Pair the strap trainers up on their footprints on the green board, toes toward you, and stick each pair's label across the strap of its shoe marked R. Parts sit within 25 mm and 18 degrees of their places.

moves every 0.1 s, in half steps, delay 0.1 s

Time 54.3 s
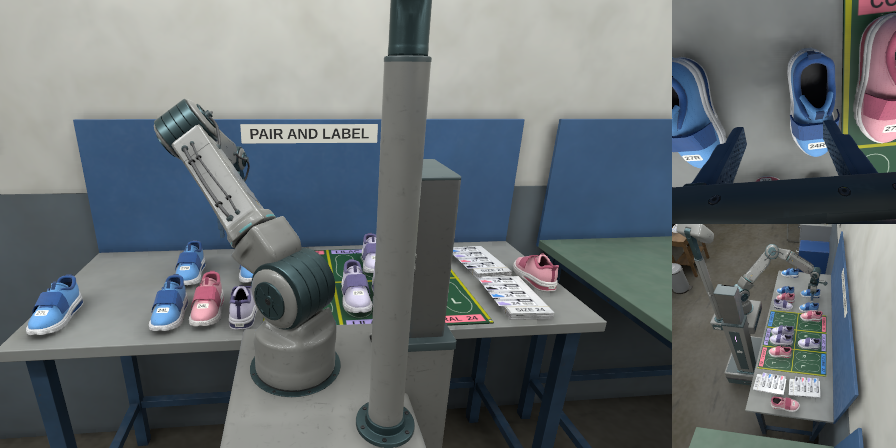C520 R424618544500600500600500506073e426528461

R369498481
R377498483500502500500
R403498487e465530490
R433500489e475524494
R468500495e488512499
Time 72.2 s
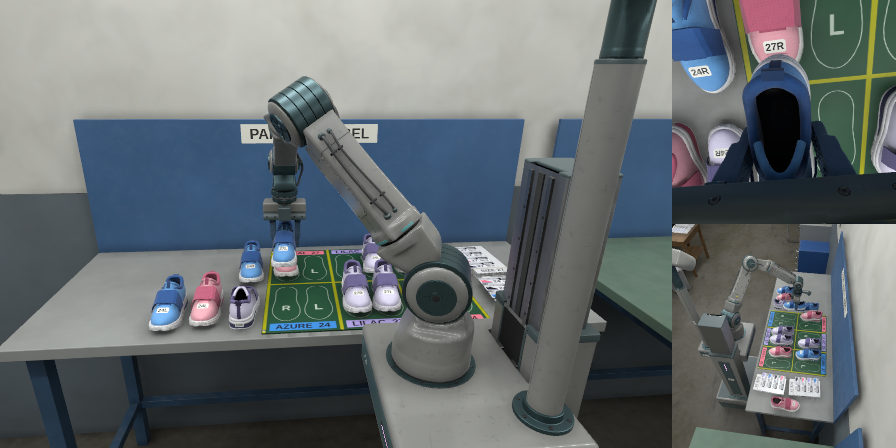C520 R470614520500600500600500507050e485517441

R624498548e535492547
R626496551e540494552
R626498551e541498554
R624498550e541502556
R624498550500498500500e542506559
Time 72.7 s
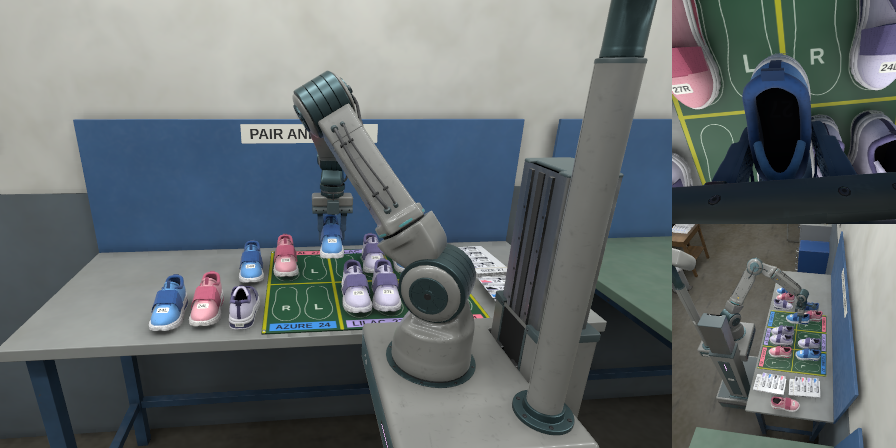C520 R502614532500600500600500507050e495515454

R624496550e544510559
R624498550
R624498550
R624498550
R626496549
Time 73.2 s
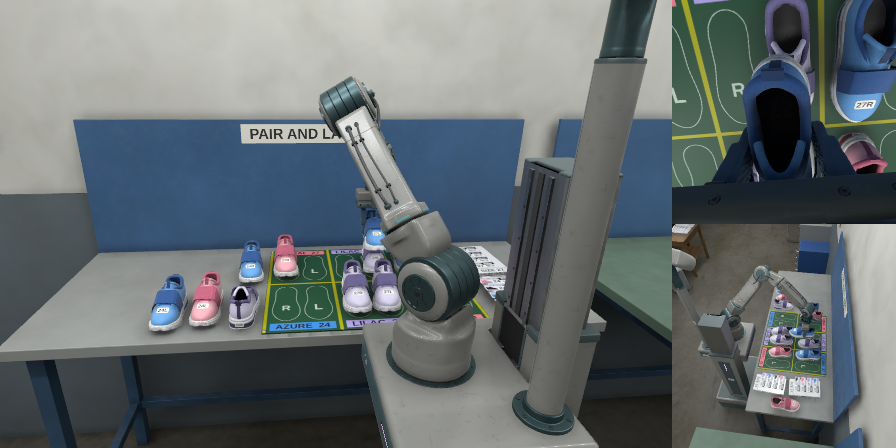C520 R533614545500600500600500508050e506518469

R624498548
R624498550
R624500550500500498500e564542561
R621506547e567546560
R590536536e554548551
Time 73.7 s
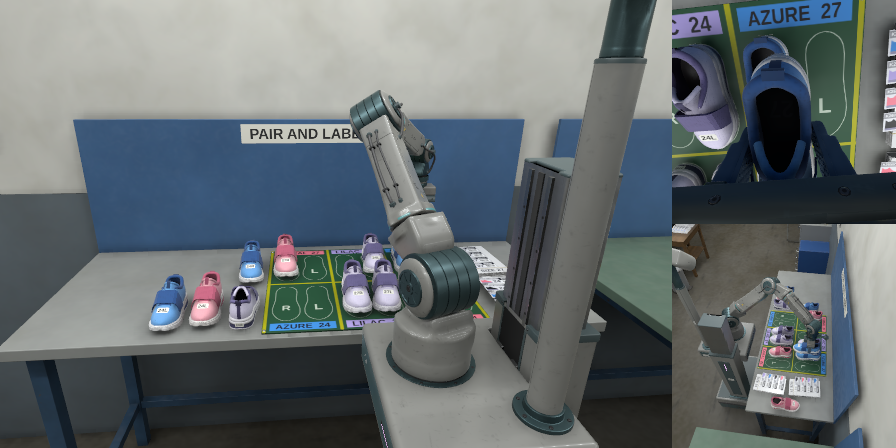C520 R564613558500600499600500508050e523525485

R556570523e536546541
R523594509e515546534
R507598504e504544528
R502584500e500536520
R498564500e500528516
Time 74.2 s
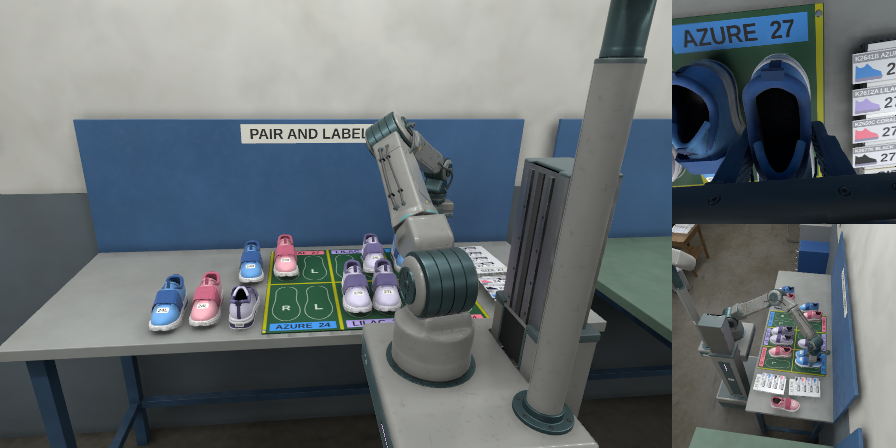C520 R578631563500600499600500508050e531538496

R498540500e500518510
R498530500502500500514e500514508
R500514500
R500510500
hold
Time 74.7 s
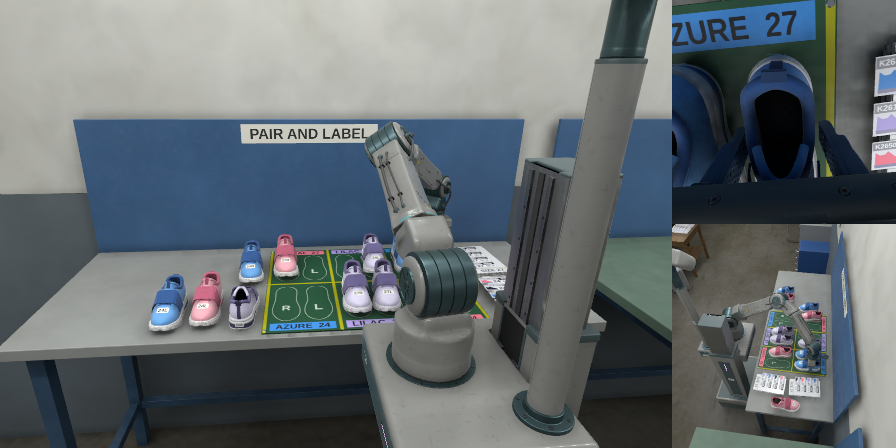C520 R578642563500600500600500508064e531542499

hold
hold
hold
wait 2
R498498500
hold
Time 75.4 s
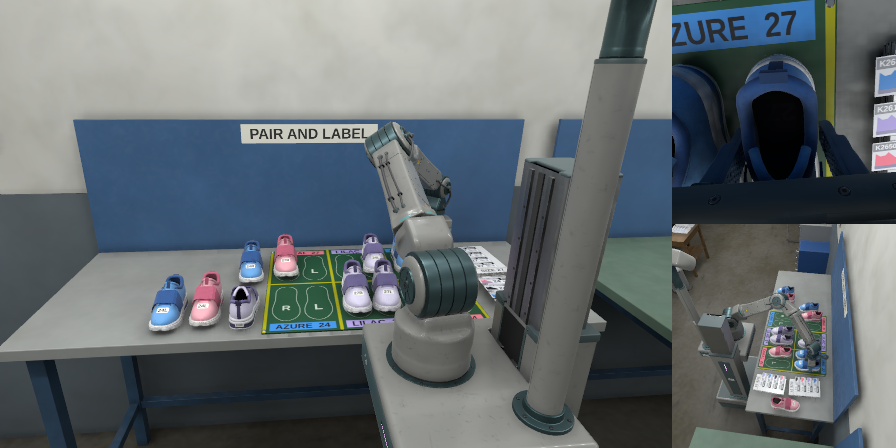C520 R578642563500600500600500508064e531542499

hold
hold
R500472500
R500442500
R507412497500508500500
R518406492498522500508
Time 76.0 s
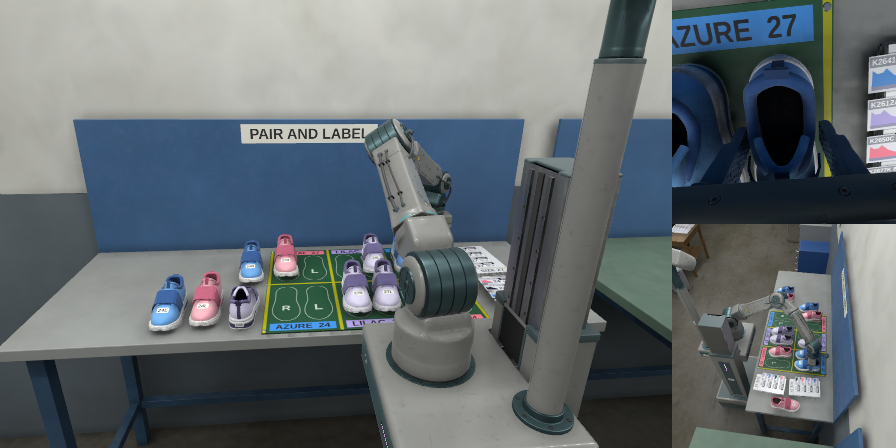C520 R578636563500600500600500508064e531539498

R543420483498552500500
R565446474500580500500
R584476465500598500500e519506506
R585490466500602502500e522516513
R585498466500604502500e525524518
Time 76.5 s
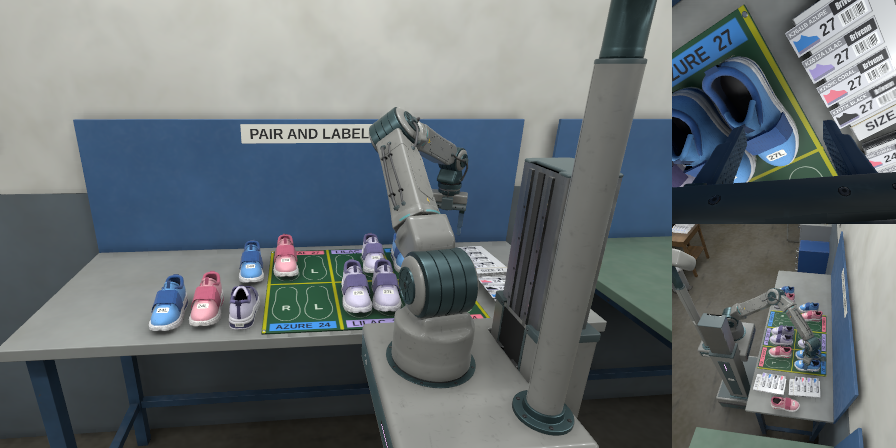C520 R590619558500600500591500459072e534534495

R585498466500604500500
R586498464500604500500
R585498466500604500500
R585498466500604500500
R585498466498604500500e544532516
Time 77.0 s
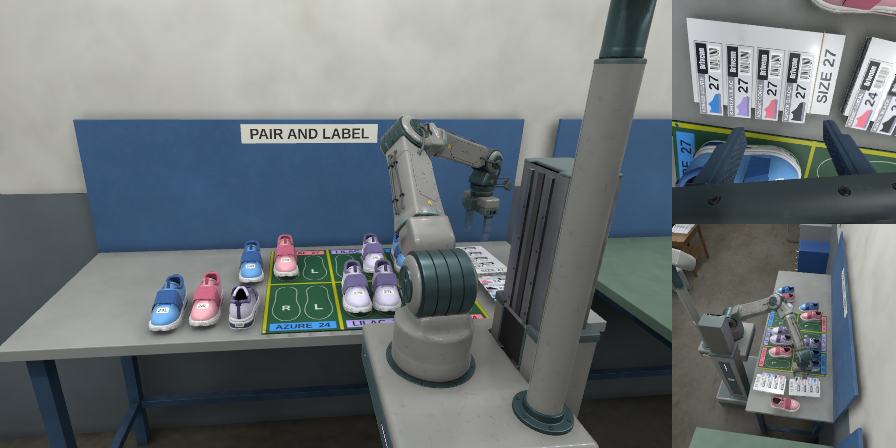C520 R611619550500600500524500403072e542540499

R586498464500604500500e548534517
R585498466500606500500
R585498466500606500500
R585498466500604500500
R584498465500602500500e561530503
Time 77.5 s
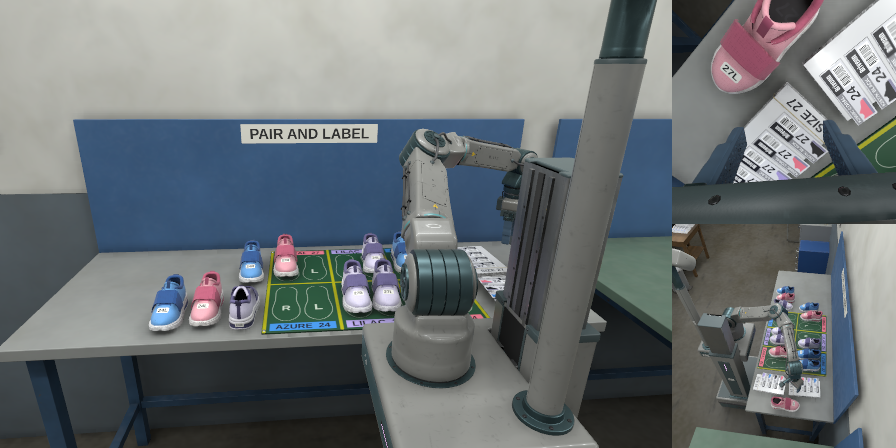C520 R633618541500600500437500422072e554547502

R577496468500596500500e559530501
R561498475500576500500e549524499
R543498481500554500500e535516498
R523498491500528500500
hold
